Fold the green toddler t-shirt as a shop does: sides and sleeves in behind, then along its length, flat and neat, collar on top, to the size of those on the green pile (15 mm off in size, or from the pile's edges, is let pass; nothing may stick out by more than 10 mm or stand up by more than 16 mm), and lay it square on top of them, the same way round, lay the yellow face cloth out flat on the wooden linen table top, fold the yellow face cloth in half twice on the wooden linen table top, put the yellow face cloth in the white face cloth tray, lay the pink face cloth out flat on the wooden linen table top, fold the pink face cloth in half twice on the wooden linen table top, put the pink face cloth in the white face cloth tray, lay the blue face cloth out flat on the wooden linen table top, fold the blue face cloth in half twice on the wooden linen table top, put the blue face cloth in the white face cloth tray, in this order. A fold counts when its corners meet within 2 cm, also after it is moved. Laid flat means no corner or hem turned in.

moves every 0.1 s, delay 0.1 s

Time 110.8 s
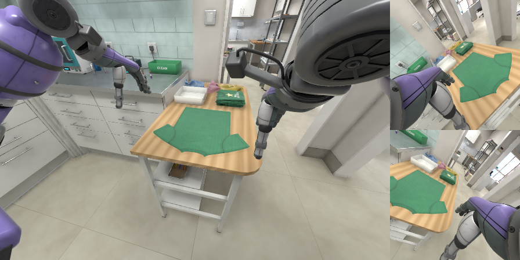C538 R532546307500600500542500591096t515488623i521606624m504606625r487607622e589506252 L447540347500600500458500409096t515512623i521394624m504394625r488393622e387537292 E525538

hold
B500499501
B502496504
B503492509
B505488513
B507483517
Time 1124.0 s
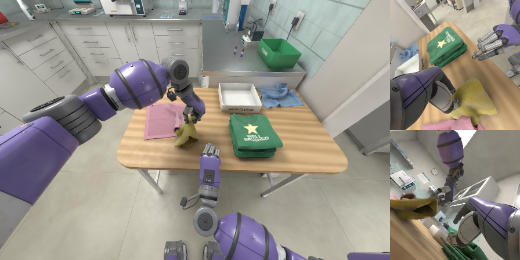C551 R510608313528541587492411545016t515525624i515569625m506544574r490540566e566601225 L490601343469595498405469495000t515465624i516444624m507455563r490457556e426551298 E500552

L514507500500500507500
L514507500500500507500
L513507500500500507500
L513508500500500507500
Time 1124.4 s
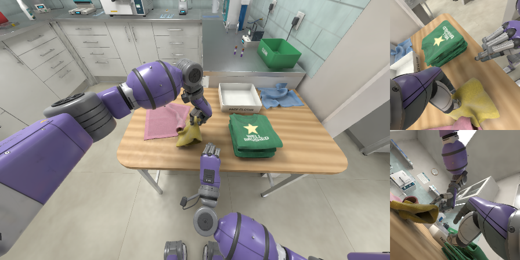C551 R510608313528541587492411545016t515525624i515569625m506544574r490540566e566601225 L495604343460592498409460495000t516465624i516445624m507455563r490457556e435550300 E500552

L513509500500500506500
L512509500500500506500
L512509500500500506500
L512509500500500506500
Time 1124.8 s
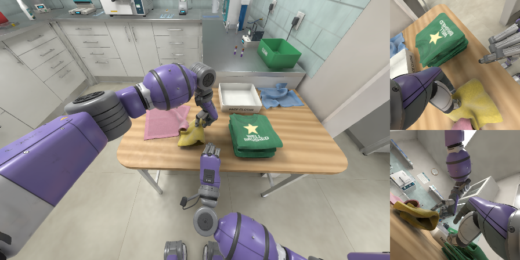C551 R510608313528541587492411545016t515525624i515569625m506544574r490540566e566601225 L500607343451587497413451495000t516465624i516445624m507455563r490457556e444550301 E500552

L511510500500500506500
L510510500500500506500
L509511500500500505500
L509511500500501504500
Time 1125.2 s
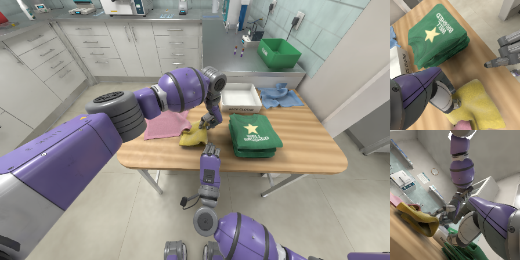C551 R510608313528541587492411545016t515525624i515569625m506544574r490540566e566601225 L504611343444583497417444495000t515465624i516445624m507455563r490457556e454550301 E500552

L508511500500501504500
L508511500500500504500
L507511500500500503500
L506511500500500503500
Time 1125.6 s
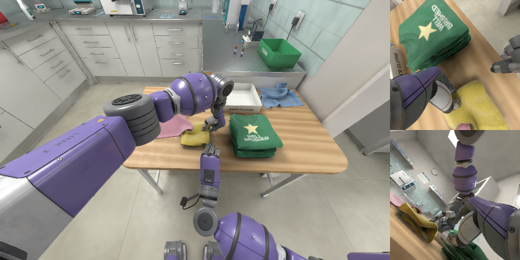C551 R510608313528541587492411545016t515525624i515569625m506544574r490540566e566601225 L507616343439579497421439496000t516465624i516445624m507455563r490457556e465551298 E500552

L505510500500500503500
L505508500500500502500
L503505500500500501500
hold
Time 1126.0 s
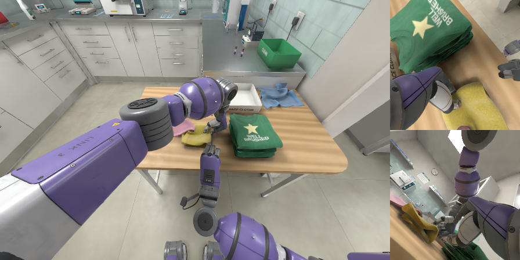C551 R510608313528541587492411545016t515525624i515569625m506544574r490540566e566601225 L509619343436577497423436496000t515465624i516445624m507455563r490457556e470551297 E500552

hold
hold
hold
R494500500500501500500
R488500501
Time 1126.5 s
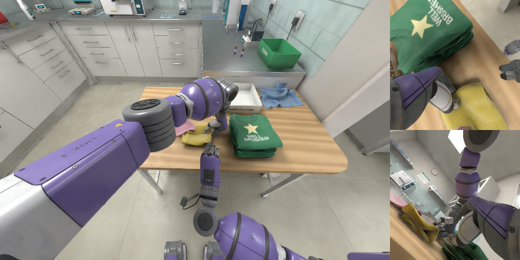C551 R510608313528541587492411544016t515525624i515569625m506544574r490540566e566601225 L509620343436577497423436496000t515465624i516445624m507455563r490457556e471551296 E500552

R481500501500501500500
R479500502
R476501501500501500500e477505507
R474501501
